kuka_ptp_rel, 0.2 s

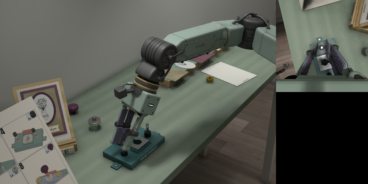R joints 34 92 -83 118 -89 65 8, 646 297 62, 12 49 -87, 97 -23 0, 25. Torso joints 587. Base. Camera 65 882 660, 58 -65 -48, -76 -65 -4

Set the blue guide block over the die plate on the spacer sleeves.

PTP_REL {A1 -0.26, A2 1.81, A3 2.87, A4 -0.92, A5 3.02, A6 1.79, A7 -0.33}
